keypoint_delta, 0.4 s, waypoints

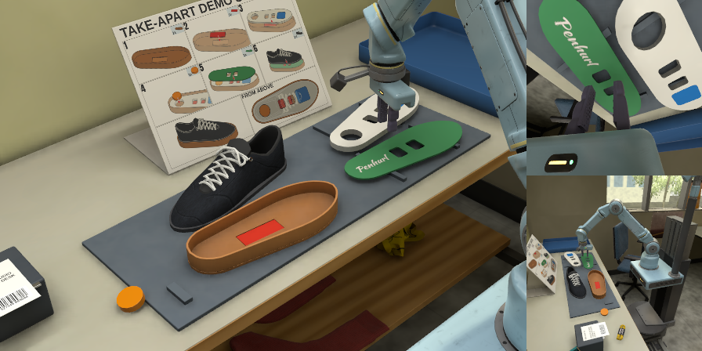R 191 725 1268, -2 100 -1, -35 0 94, 28. Base. Camera 812, -3 56 83, 100 6 0

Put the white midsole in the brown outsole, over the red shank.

R503498569475500499529500502 B500500500
